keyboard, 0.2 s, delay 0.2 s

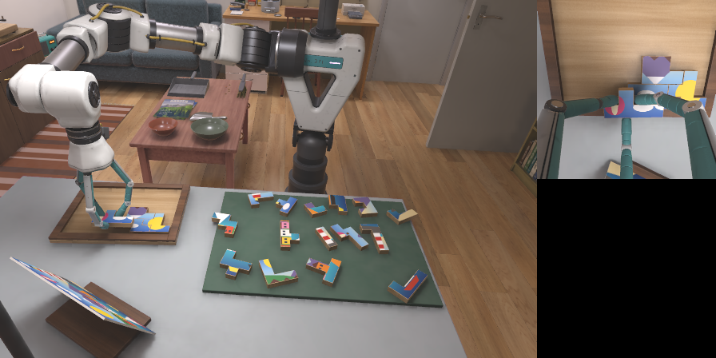R -335 560 625, 0 100 0, 88 0 -47, 28, tips 0 -20 199, 18 10 199, -19 11 200. Base. Camera 615, 2 58 82, 100 -4 0

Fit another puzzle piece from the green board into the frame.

> r1 s1 x3
